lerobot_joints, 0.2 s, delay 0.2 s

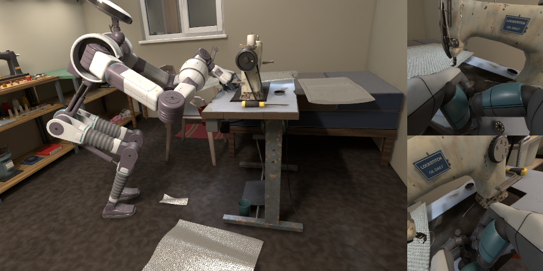R joints 95 36 -56 118 29 -98 143, 815 -68 787, 51 53 -68, 43 -84 -33, 0, tips 29 55 100, 26 60 154, 8 55 93. L joints 86 28 -49 111 27 -71 90, 820 -59 761, 18 -64 -75, -96 -27 0, 8, tips 25 -38 133, 27 -76 135, 9 -56 78. Torso joints 215. Base. Camera 522 -1602 1132, 6 92 -39, 99 -10 -8
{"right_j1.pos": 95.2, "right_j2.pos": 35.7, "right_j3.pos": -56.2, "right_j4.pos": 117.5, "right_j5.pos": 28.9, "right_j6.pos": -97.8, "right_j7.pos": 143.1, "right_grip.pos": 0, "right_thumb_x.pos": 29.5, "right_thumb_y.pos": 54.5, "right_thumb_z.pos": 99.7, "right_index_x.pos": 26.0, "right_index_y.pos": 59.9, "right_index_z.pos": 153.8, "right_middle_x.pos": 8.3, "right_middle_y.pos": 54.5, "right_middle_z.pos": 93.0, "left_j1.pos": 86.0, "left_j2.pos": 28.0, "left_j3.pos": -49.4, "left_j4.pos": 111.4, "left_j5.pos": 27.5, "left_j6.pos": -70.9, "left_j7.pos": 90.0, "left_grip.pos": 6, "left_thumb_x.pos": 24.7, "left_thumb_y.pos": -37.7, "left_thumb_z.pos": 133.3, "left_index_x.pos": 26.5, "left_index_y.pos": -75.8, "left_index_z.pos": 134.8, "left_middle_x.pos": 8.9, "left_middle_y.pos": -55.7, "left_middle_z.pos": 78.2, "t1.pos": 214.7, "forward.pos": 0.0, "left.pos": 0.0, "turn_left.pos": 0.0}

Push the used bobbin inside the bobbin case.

{"right_j1.pos": 95.2, "right_j2.pos": 35.7, "right_j3.pos": -56.2, "right_j4.pos": 117.5, "right_j5.pos": 28.9, "right_j6.pos": -97.8, "right_j7.pos": 143.0, "right_grip.pos": 0, "right_thumb_x.pos": 29.6, "right_thumb_y.pos": 55.0, "right_thumb_z.pos": 99.1, "right_index_x.pos": 26.2, "right_index_y.pos": 59.3, "right_index_z.pos": 153.7, "right_middle_x.pos": 8.3, "right_middle_y.pos": 54.5, "right_middle_z.pos": 92.9, "left_j1.pos": 86.0, "left_j2.pos": 28.0, "left_j3.pos": -49.5, "left_j4.pos": 111.4, "left_j5.pos": 27.4, "left_j6.pos": -70.8, "left_j7.pos": 90.0, "left_grip.pos": 0, "left_thumb_x.pos": 25.7, "left_thumb_y.pos": -46.9, "left_thumb_z.pos": 130.2, "left_index_x.pos": 28.5, "left_index_y.pos": -65.8, "left_index_z.pos": 129.8, "left_middle_x.pos": 8.9, "left_middle_y.pos": -55.8, "left_middle_z.pos": 78.5, "t1.pos": 214.6, "forward.pos": -0.1, "left.pos": 0.1, "turn_left.pos": 0.0}
